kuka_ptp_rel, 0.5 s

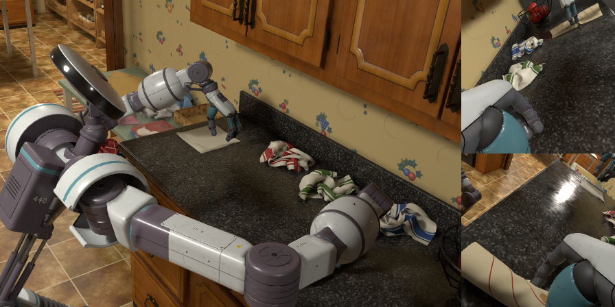R joints -45 104 75 92 122 -79 -76, 649 -494 950, 0 -13 -99, 4 99 -13, 36, tips 21 29 153, 30 84 155, 5 87 154. L joints 95 45 -41 99 88 -86 -20, 751 192 1036, 0 0 -100, -42 91 0, 45, tips 21 -26 153, 30 -91 155, 6 -91 154. Torso joints 376. Base. Camera -399 -1274 1957, 56 68 -47, 79 -61 6

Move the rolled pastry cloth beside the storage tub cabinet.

R: PTP_REL {A1 0.83, A2 -0.62, A3 -1.06, A4 -6.37, A5 -1.66, A6 -3.85, A7 -5.89}
R: GRIP(21.3)
L: PTP_REL {A1 0.13, A2 -0.01, A3 0.03, A4 0.04, A5 0.03, A6 -0.08, A7 0.07}
L: GRIP(45.1)
SET_torso({t1 -1.0})
